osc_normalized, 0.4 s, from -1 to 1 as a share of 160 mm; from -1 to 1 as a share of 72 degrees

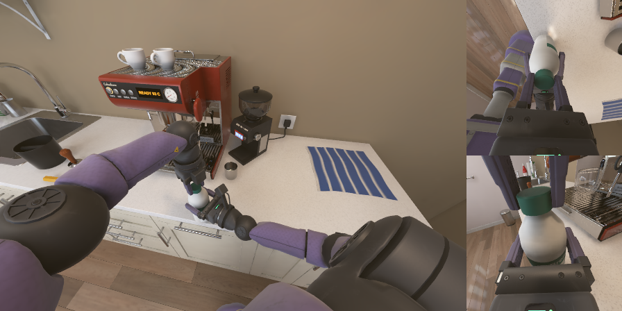R 393 -111 107, 92 40 -3, 40 -92 0, 63. L 386 -114 174, 0 0 -100, 26 -97 0, 31. Camera 94 -50 543, 62 -42 -67, -56 -83 0

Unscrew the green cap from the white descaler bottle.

[0.001, -0.005, 0.005, 0.002, 0.000, -0.090, -0.69, -0.001, 0.004, 0.001, -0.001, 0.000, 0.623, 1.00]
